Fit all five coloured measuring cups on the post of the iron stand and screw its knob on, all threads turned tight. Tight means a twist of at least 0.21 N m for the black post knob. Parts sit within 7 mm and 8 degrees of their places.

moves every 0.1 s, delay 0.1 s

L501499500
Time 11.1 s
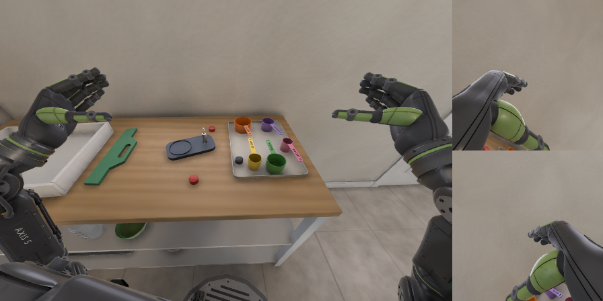C542 R566533327435502576570466562096t515488623i521606624m504606625r487607622l472604602e605611254 L436533329590486540542541419096t515512623i521394624m504394625r487393622l472396602e406622262

R501498500 L501498500
R501494500e500494500 L500493500e500494500
R501487500e500488499 L500487500e501488499
R500482500e499482499 L501482500e501482499
R500478500e500479501 L501478500e499479500
R500473500e502475505 L501473500e496475503
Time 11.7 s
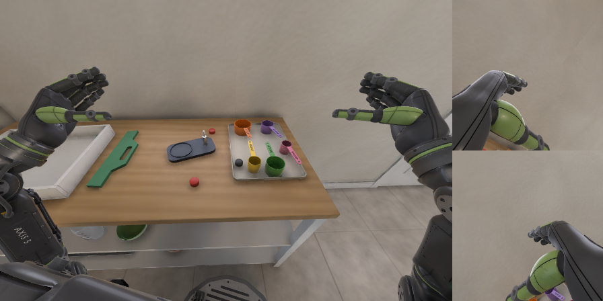C542 R566533327435502576570466562096t515488623i521606624m504606625r487607622l472604602e605609254 L436532329590486540542541419096t515512623i521394624m504394625r487393622l472396602e406620262

R501474500e502475504 L500473500e496476503
R501477499e501478501 L500477500e499478501
R501479499e500480500 L500479499e501480500
R500478499e500479500 L501478499e500480500
R500480500e499480499 L501479499e501480499
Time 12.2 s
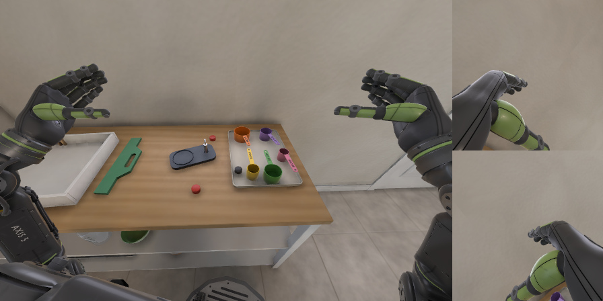C542 R566532327434502576570466562096t515488623i521606624m504606625r487607622l472604602e605609256 L436531329590486540542541419096t515512623i521394624m504394625r487393622l472396602e405620263

R501480500e499480499 L501479500e501480499
R501479500e500480500 L500479500e501479500
R500478499e500479500 L500478500e500479500
R500478499e500479500 L500478499e500479500
R501479499e500480499 L501479499e501480499
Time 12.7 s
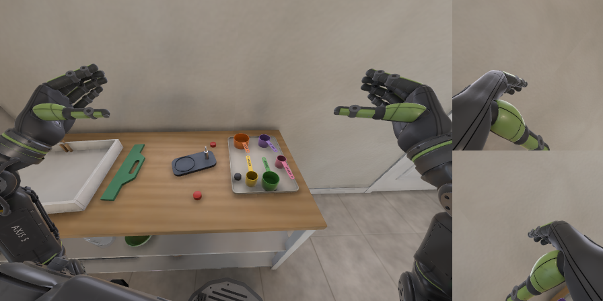C542 R566532327435502576570466562096t515488623i521606624m504606625r487607622l472604602e605608255 L436531329590486540542541419096t515512623i521394624m504394625r487393622l472396602e405619263

R501479499e500480499 L501479499e501480500
R501479499e500480499 L501479499e501480500
R500478499e500479500 L500478499e500479500
R500479500e500479500 L500478499e500479499
R500482499e499482497 L500481499e503481498
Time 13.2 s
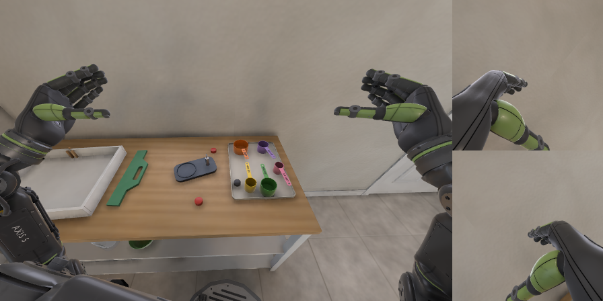C542 R566532327435502576570466562096t515488623i521606624m504606625r487607622l472604602e605609255 L436531329590486540542541419096t515512623i521394624m504394625r487393622l472396602e405620263

R501487499e498487494 L501487499e506486496
R501493499e498493496 L501493499e504493497
hold
hold
R500498498
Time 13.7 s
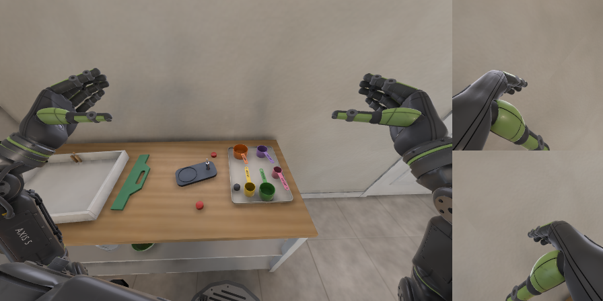C542 R566534327434502576570466562096t515488623i521606624m504606625r487607622l472604602e604611253 L436533329590486540542541419096t515512623i521394624m504394625r487393622l472396602e406622262

hold
hold
B502496495
B508486483
B516472468
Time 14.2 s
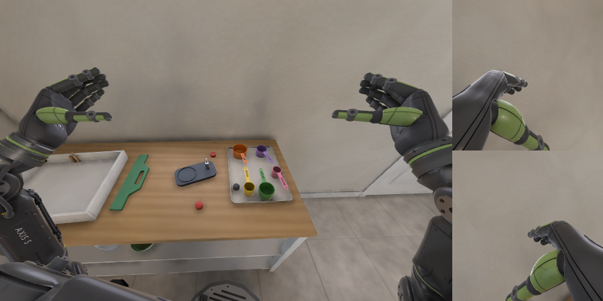C542 R567533327435502576570465562096t515488623i521606624m504606625r487607622l472604602e607611254 L436533329590485540543541419096t515512623i521394624m504394625r487393622l472396602e409622262

B522459455
B526451446
B527450443
B525453447
B520461457
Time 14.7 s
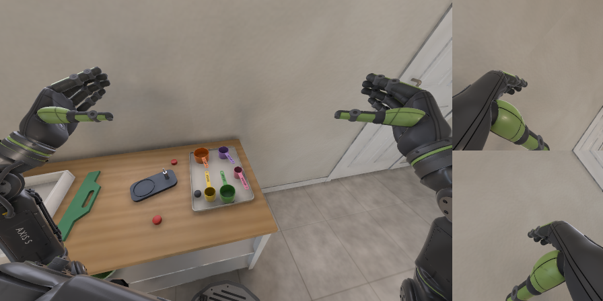C542 R567534327435502576571466562096t515488623i521606624m504606625r487607622l472604602e603611252 L436532328591487540542541419096t515512623i521394624m504394625r487393622l472396602e404621261

B514474470
R493496496 B506488485
hold
hold
hold
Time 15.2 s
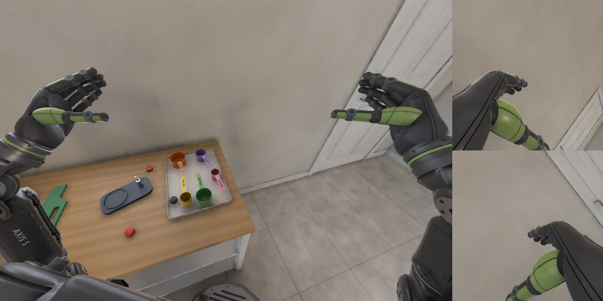C542 R565533327434502575570465562096t515488623i521606624m504606625r487607622l472604602e604611255 L435533328590486540543541419096t515512623i521394624m504394625r487393622l472396602e407622262

hold
hold
hold
hold
hold
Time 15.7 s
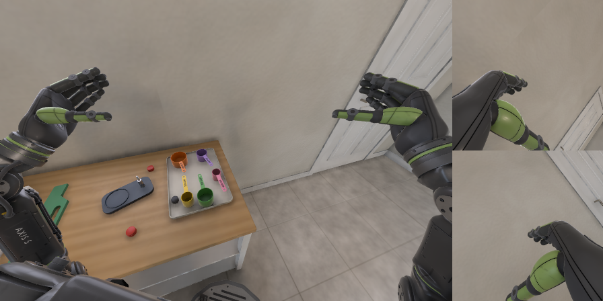C542 R566534327435502576571466562096t515488623i521606624m504606625r487607622l472604602e604611254 L436532329590486540542541419096t515512623i521394624m504394625r487393622l472396602e406621262

hold
R500499499 Li499500500m500504500
L501499499i498500500m500524497r500516501l500505502
Li496500500m501551480r500543492l502529507
Li495500500m502555456r502562465l506558491
